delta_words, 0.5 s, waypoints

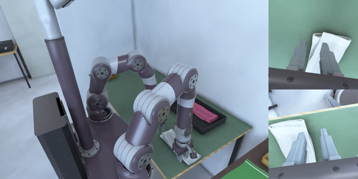R 196 779 573, 7 100 6, -87 9 -48, 30. L 102 776 773, 10 99 2, 87 -10 48, 30. Base. Camera 1629, -4 52 85, 100 7 0

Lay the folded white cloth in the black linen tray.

R right 3 up 3 away 2 tipnear 1 tipleft 1 open 15 L right 2 up 3 away 1 tipleft 1 open 15 B500500500
